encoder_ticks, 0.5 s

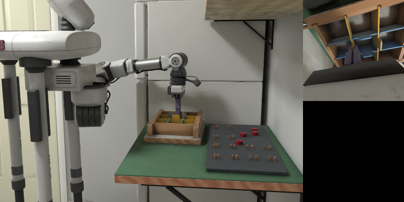R joints -102 106 73 116 67 98 -15, 551 264 967, 0 0 -100, -5 -100 0, 2. Torso joints 535. Base. Camera 654 -1289 1303, -14 97 -18, 99 14 -1
890,3259,2874,3362,2816,3162,1877,2,535,0,0,2048

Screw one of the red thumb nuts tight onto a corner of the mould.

890,3258,2875,3363,2817,3162,1877,17,535,0,0,2048
